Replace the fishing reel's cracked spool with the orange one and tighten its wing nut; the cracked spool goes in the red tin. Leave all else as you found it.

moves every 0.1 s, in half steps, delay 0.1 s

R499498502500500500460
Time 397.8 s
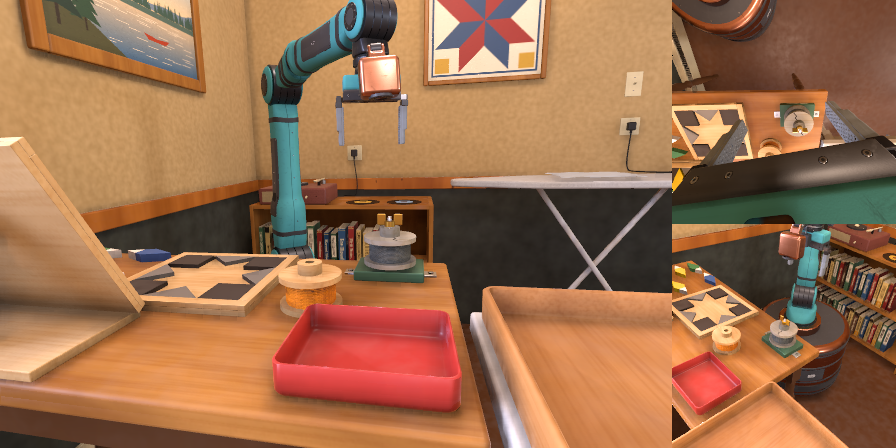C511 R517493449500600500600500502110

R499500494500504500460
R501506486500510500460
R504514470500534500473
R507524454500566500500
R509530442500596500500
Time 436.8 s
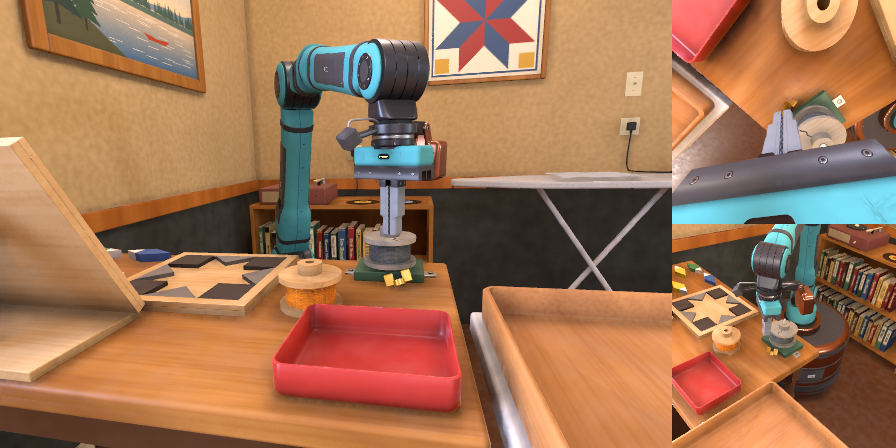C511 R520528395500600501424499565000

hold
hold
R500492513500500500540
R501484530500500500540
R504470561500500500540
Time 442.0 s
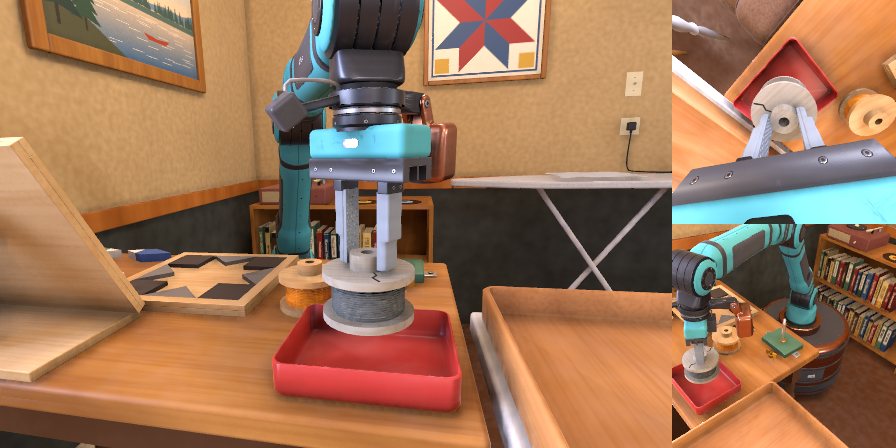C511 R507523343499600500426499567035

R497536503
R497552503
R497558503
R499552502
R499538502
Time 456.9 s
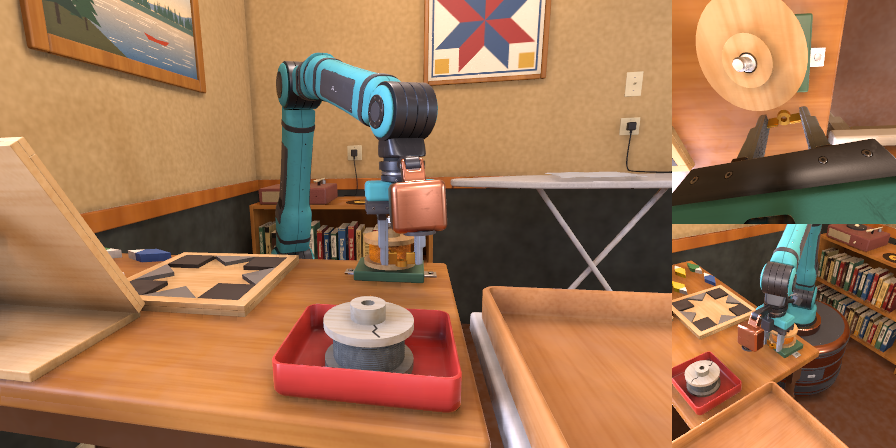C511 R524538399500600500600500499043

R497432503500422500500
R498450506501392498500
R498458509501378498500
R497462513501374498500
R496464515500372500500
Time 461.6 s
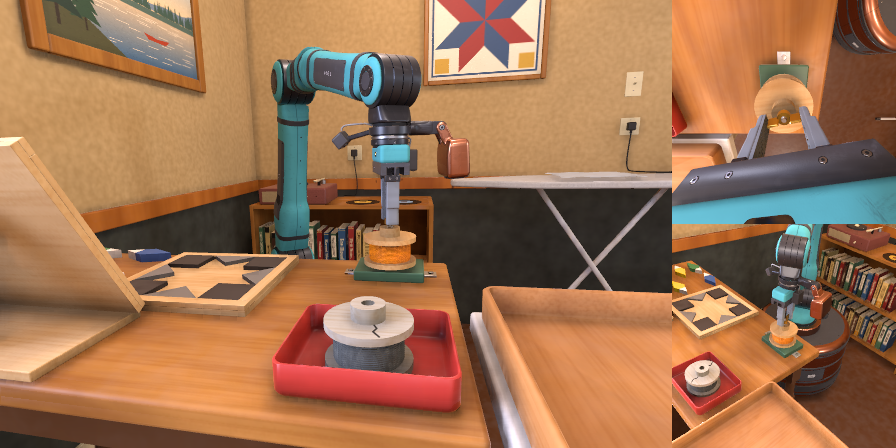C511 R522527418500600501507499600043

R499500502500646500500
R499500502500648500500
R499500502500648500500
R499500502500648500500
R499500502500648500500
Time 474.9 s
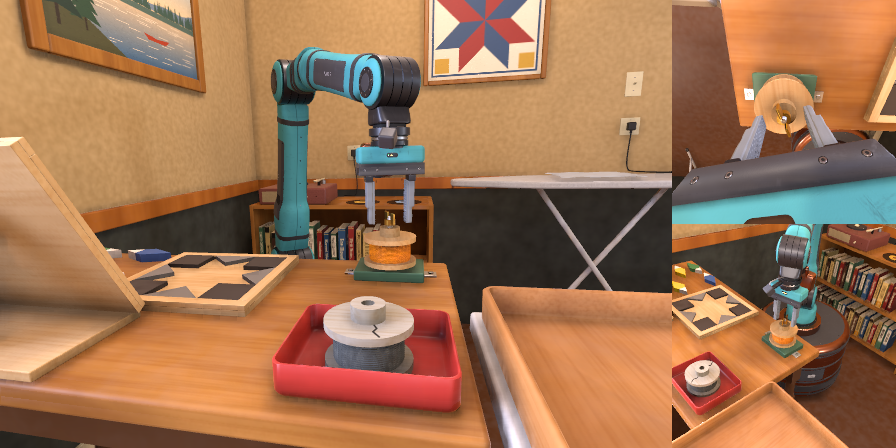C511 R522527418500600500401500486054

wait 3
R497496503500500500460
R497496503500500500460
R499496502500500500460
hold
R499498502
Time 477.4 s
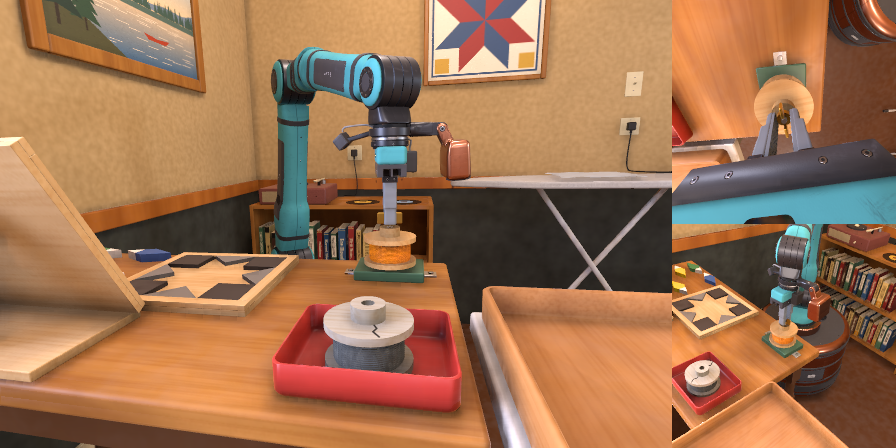C511 R522527418500600501516499599018

R499498502499646502500
R499498502499646502500
R499498502499646502500
R499498502497646500500
R499498502499646502500
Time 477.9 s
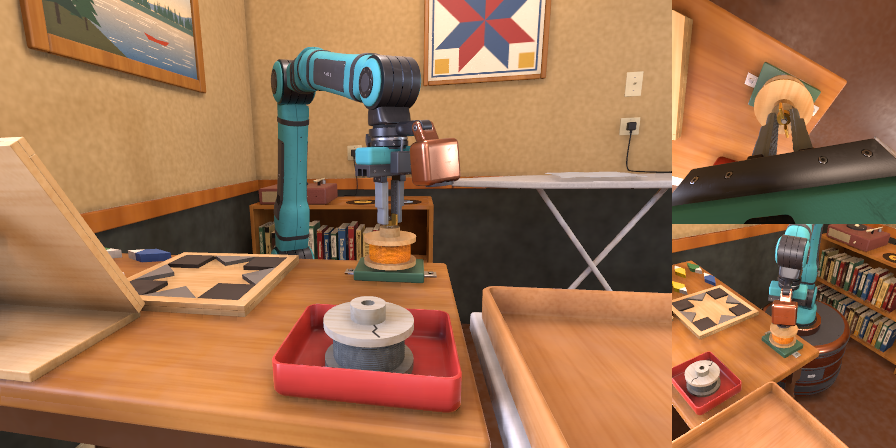C511 R522527418500600501592499538018

R499498502499646502500
R499498502500646500500
R499498502500646500500
R499498502500646500500
R499498502500646500500
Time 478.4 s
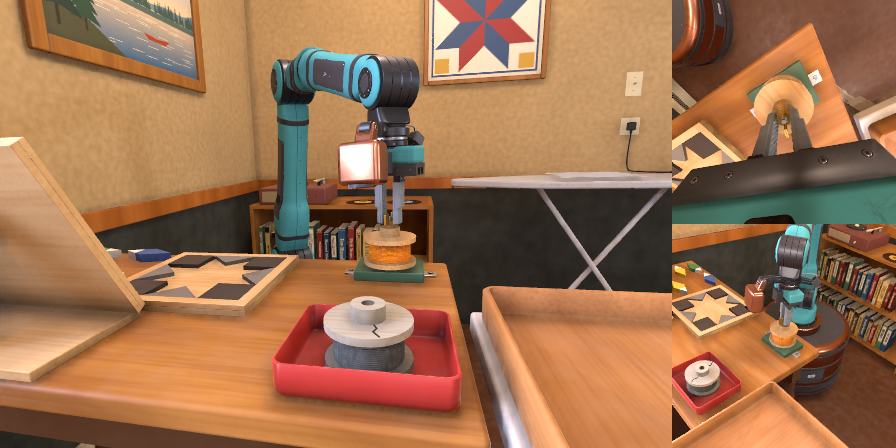C511 R522527418501600500582499442018

R499498502500646500500
R499498502500648500500
R499498502500648500500
R497498503500648500500
R497498503500646500500
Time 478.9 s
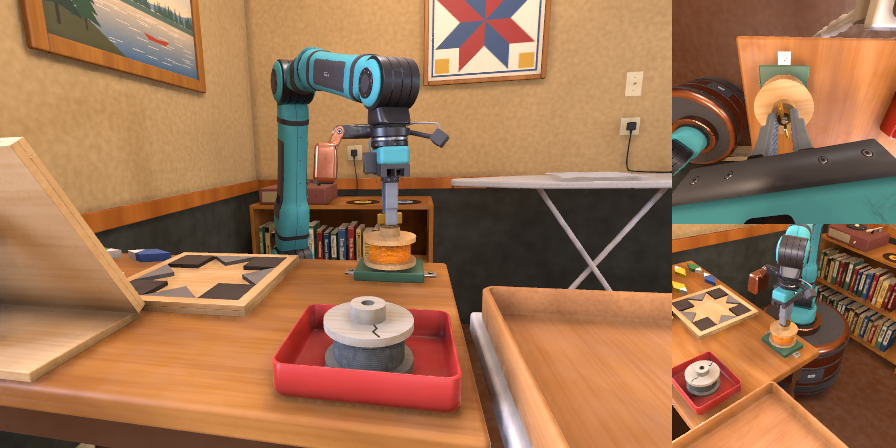C511 R522527418500600499494499400018

R497498503500646500500
R497498503501618498500
R497498503501574498500
R497498503501534498500
hold
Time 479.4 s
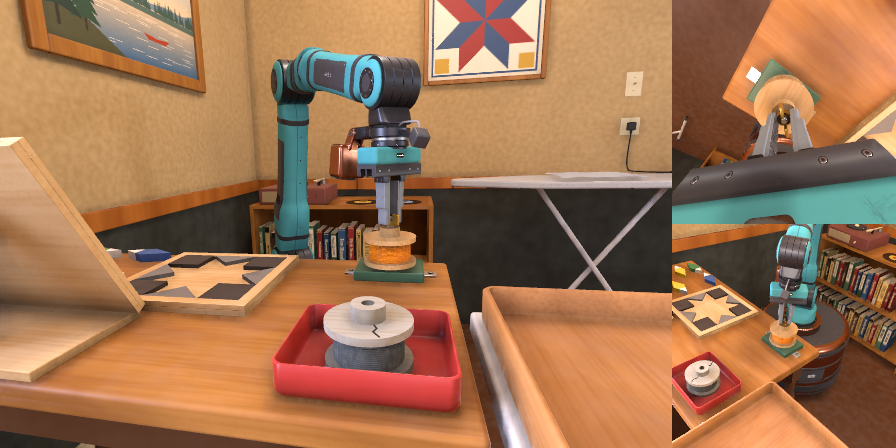C511 R522527418500600499419499442018

hold
hold
R497498503500498500536
hold
hold
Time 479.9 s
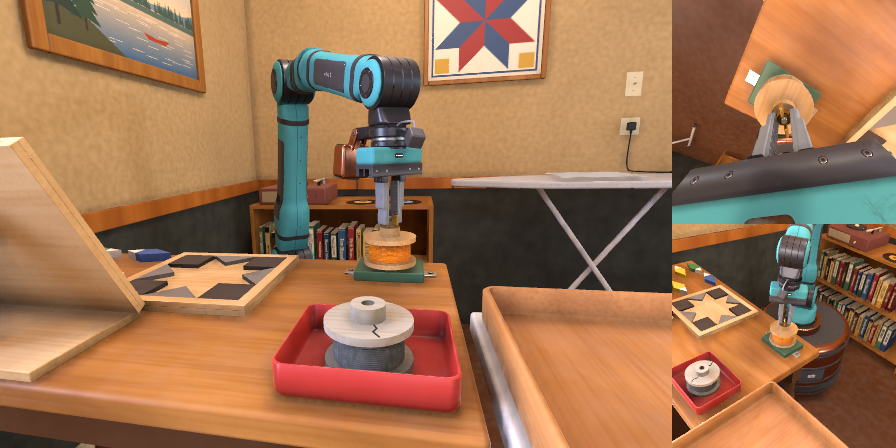C511 R522528418500600499416500446023

R499496502
R499496502500490500500
R499496502500452500500
R499498502500408500500
R499498502500374500500
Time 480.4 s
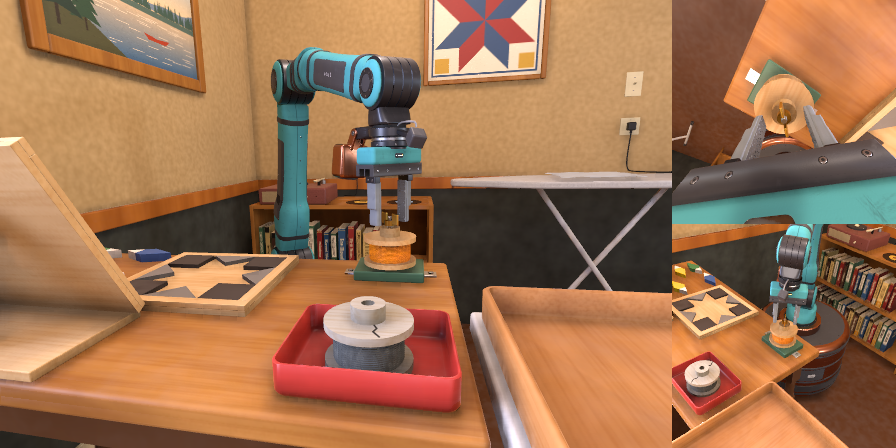C511 R522527418500600499420499440054

R499498502500358500500
R499496502500354500500
R499496502500354500500
R499496502500354500500
R497498503500354500500
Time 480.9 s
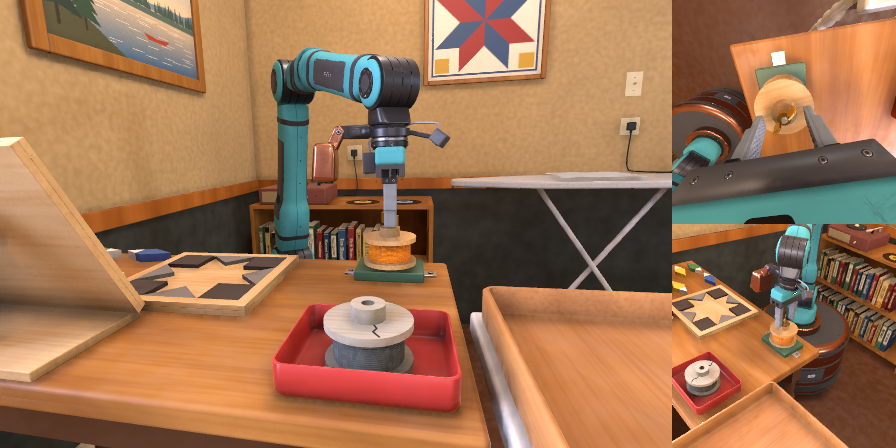C511 R522527418500600500499500400054

R497498503500354500500
R497498503498354499500
R499496502498354499500
R499496502498354499500
R499496502498354499500
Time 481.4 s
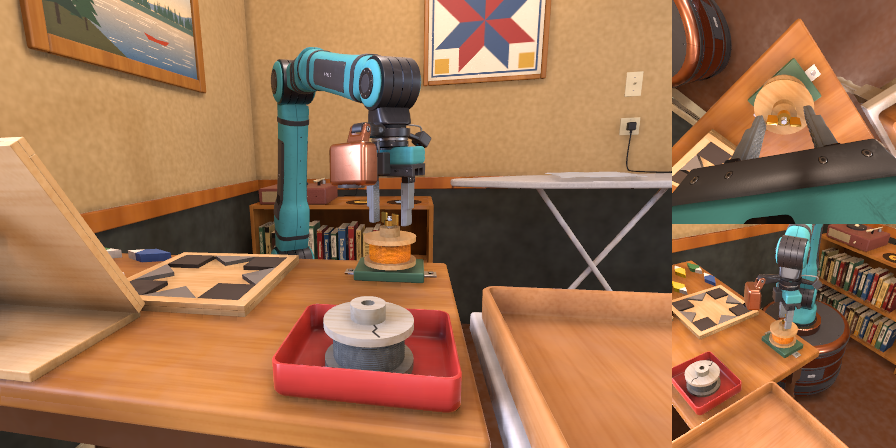C511 R522528418500600501584500446054

R497498503500354500500
R497498503500354500500
R496498502500354500500
R497498500500354500500
R497496500501354498500
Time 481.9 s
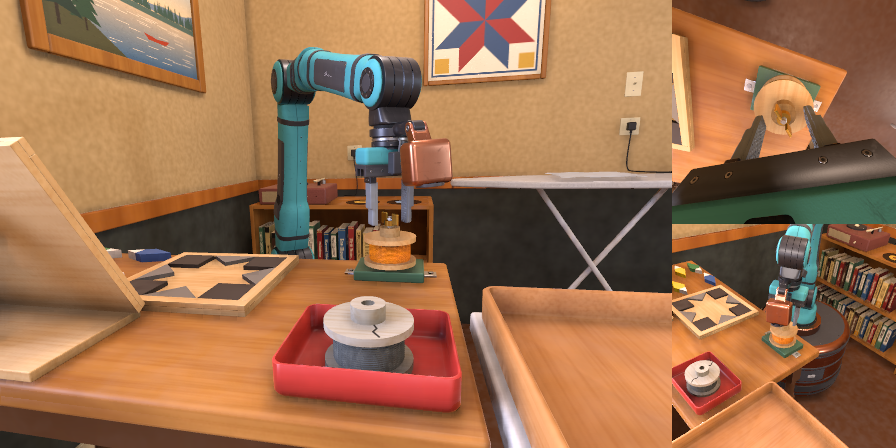C511 R522528418500600501591500543054

R499496502501354498500
R499496502501356498500
R499498502500356500500
R499498502500354500500
R497498503500354500500
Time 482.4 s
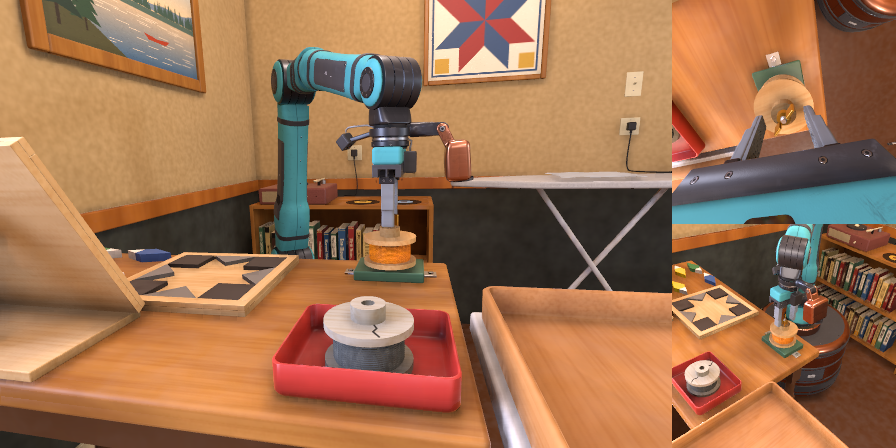C511 R522527418499600500513500599054

R497496503501354498500
R497496503501354498500
R497498500500354500500
R497498500500354500500
R499498502500354500500
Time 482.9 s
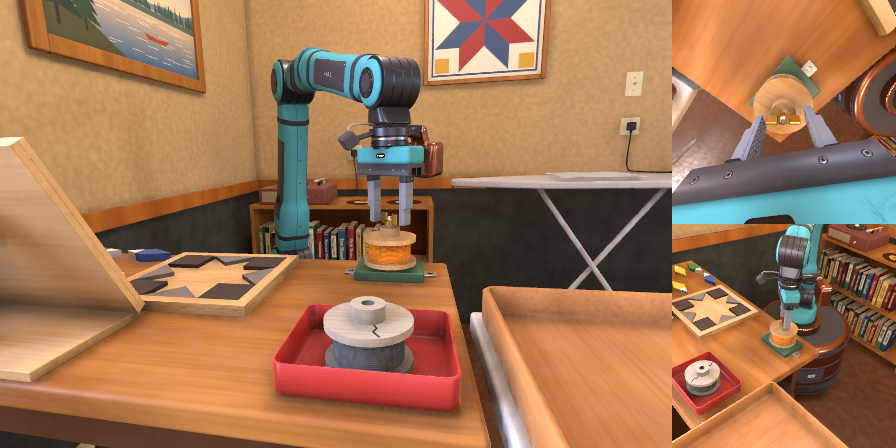C511 R522527418500600500423500564054

R499496502500356500500
R499496502500386500500
R499498502500430500500
R499498502
hold
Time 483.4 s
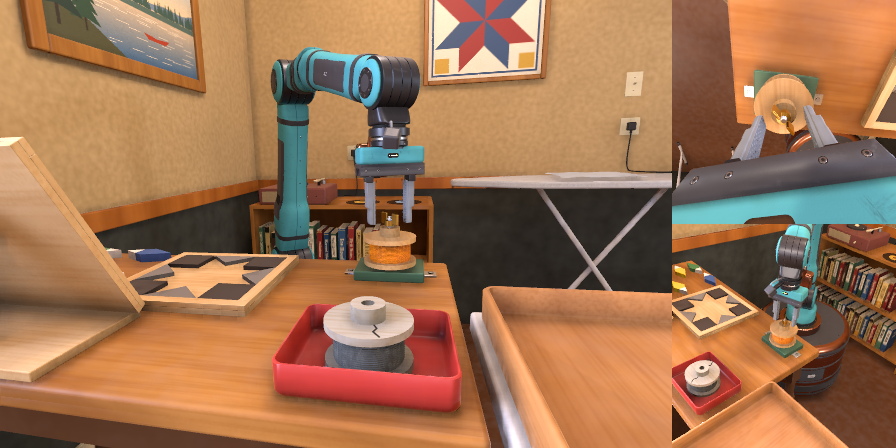C511 R522527418500600500402500481054

hold
hold
R499496502500500500460
R499496502500500500460
R499496502500500500460
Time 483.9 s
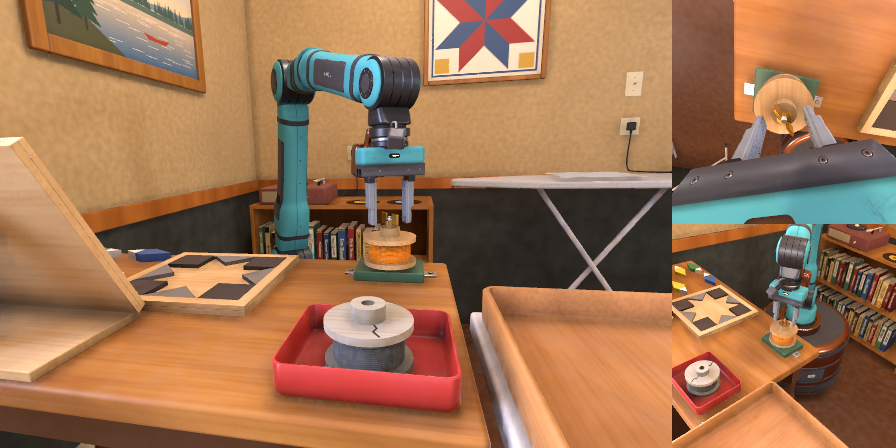C511 R522528418500600500402500478042

R497498503500500500480
hold
hold
R497498503500514500500
R497498503500554500500
R497498503500596500500
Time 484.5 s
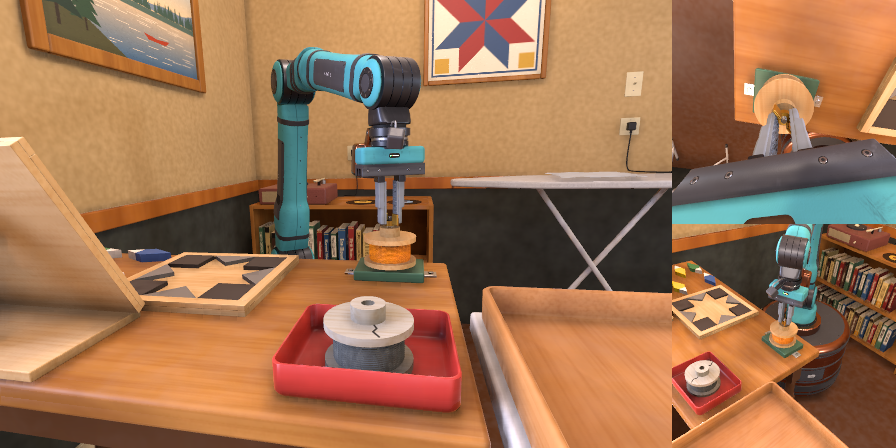C511 R522527418500600500402500481017

R499498502500628500500
R499498502500642500500
R499498502500646500500
R497498503500646500500
R497498503500646500500
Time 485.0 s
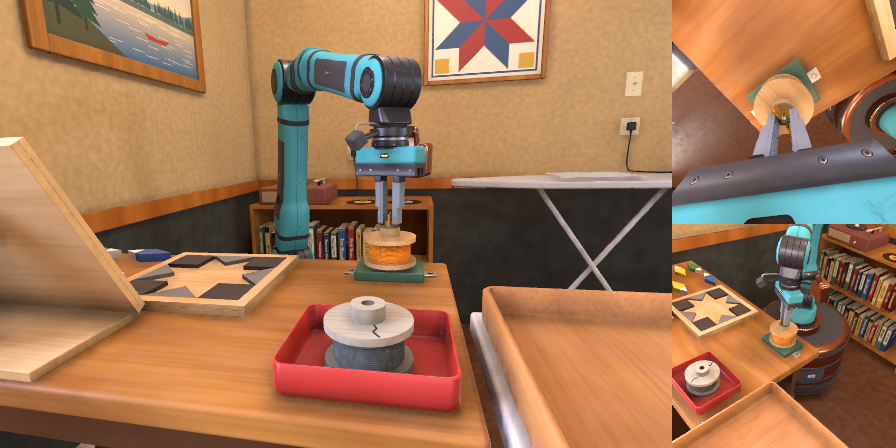C511 R522527418499600500422499563017

R497498503500646500500
R497498503500646500500
R497498503500646500500
R497498503500646500500
R497498503500646500500
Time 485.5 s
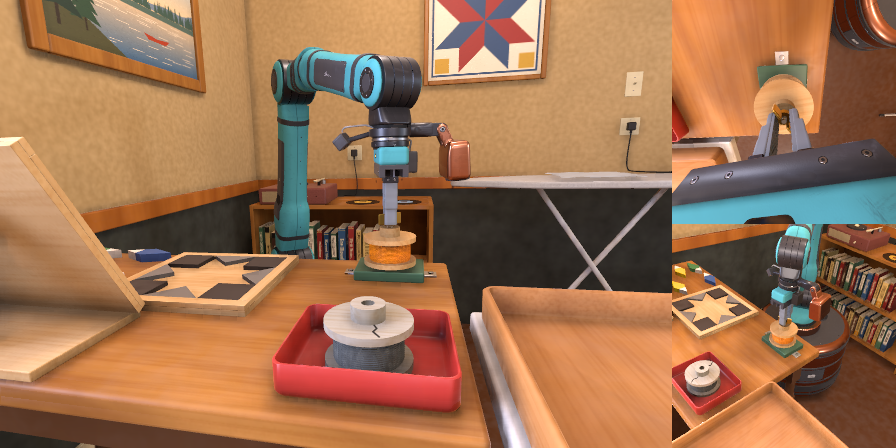C511 R522528418500600501511499599017

R497498503499646502500
R497498503499646502500
R497498503499646502500
R497498503500646500500
R497498503500646500500
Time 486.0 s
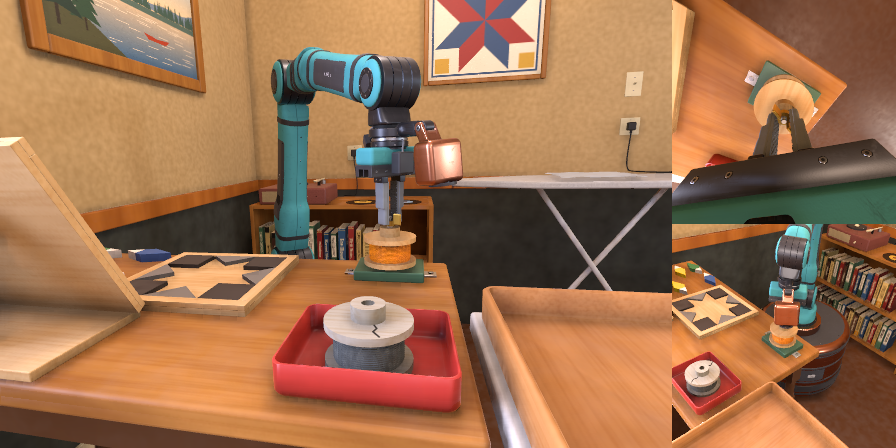C511 R522528418500600501590499544017

R497498503500646500500
R497498503499646502500
R499498502500646500500
R499498502500646500500
R499498502500646500500
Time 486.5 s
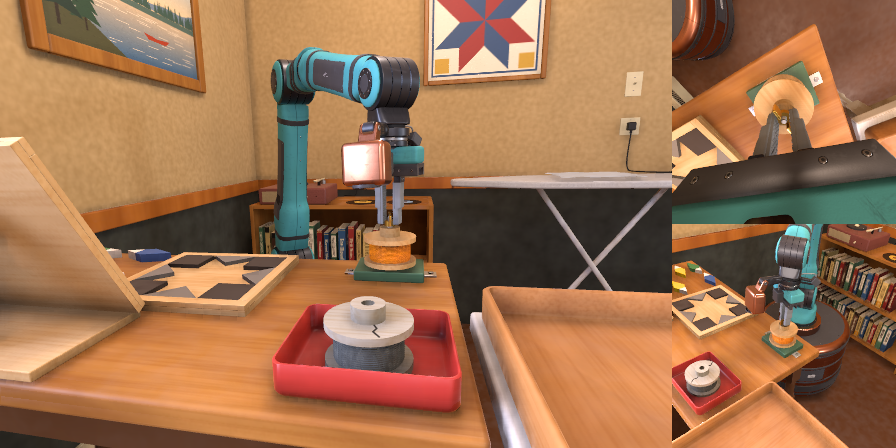C511 R522528418501600500585499447017

R499498502502646501500
R499498502502648501500
R499498502500648500500
R499498502500646500500
R499498502500646500500
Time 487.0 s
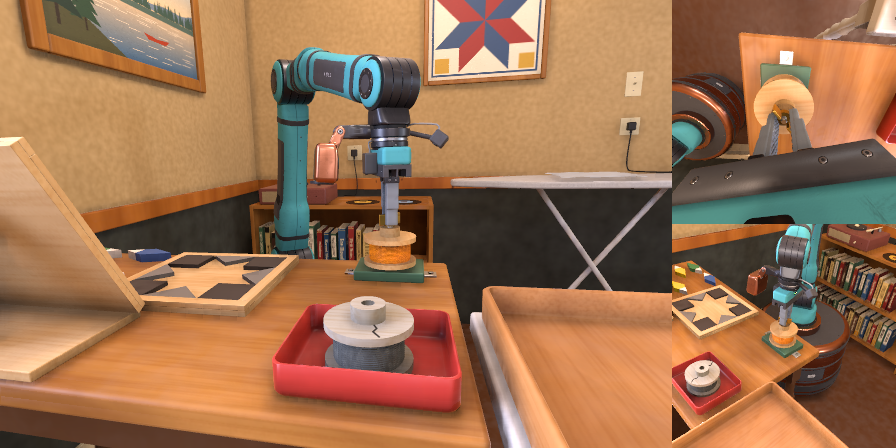C511 R522528418500600499500499400017

R499498502501646498500
R499498502500644500500
R499498502500610500500
R499498502500566500500
hold
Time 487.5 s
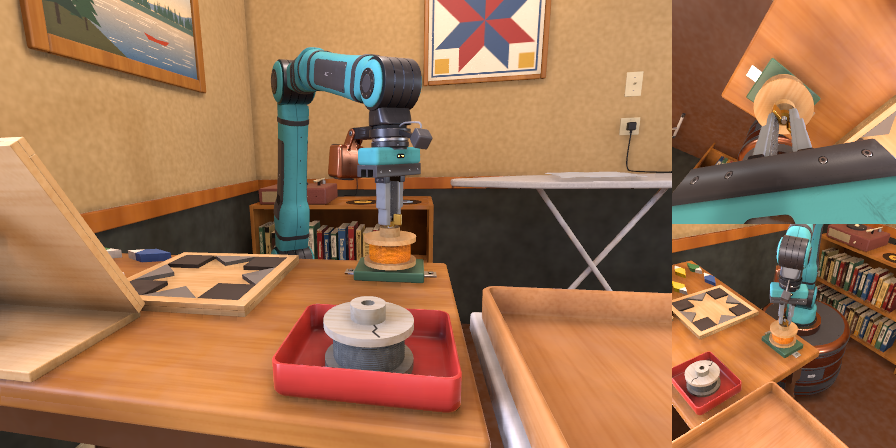C511 R522528418499600500420499440017

hold
hold
hold
R499498502500500500537
hold
hold
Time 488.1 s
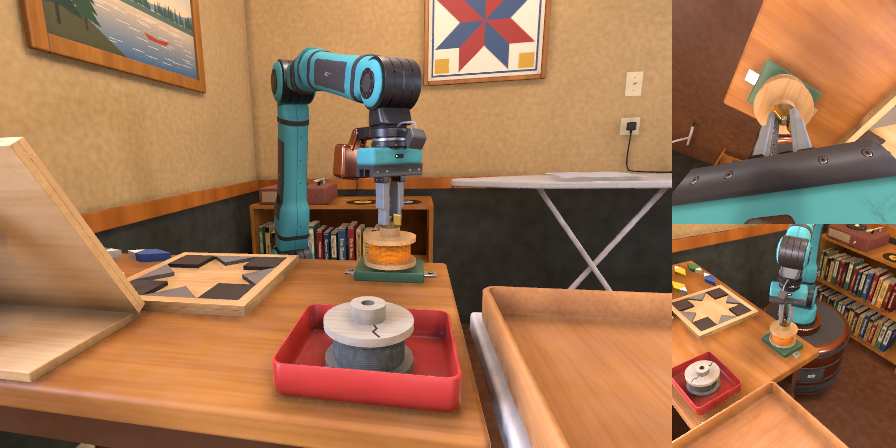C511 R522528418499600500416499445018

hold
hold
hold
R497496503498484499500
R497496503500442497500
R497496503501400498500
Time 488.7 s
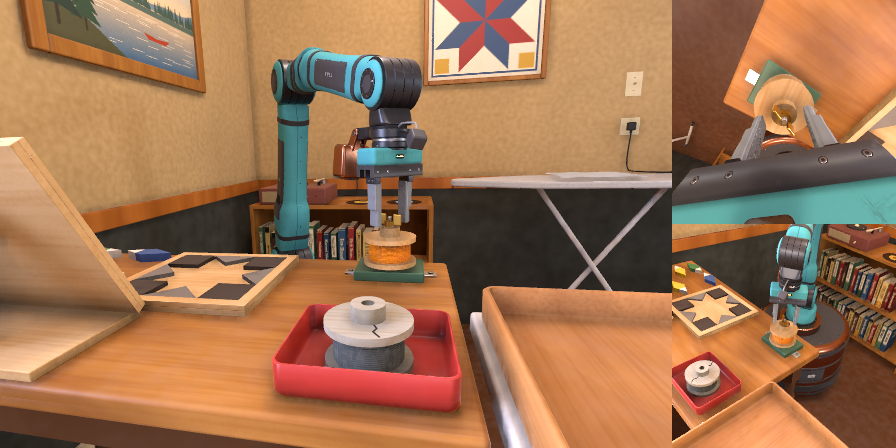C511 R522528418499600500418499442054

R499498502500368500500
R500498500500356500500
R499498502500354500500
R499496502500354500500
R497498503498354499500
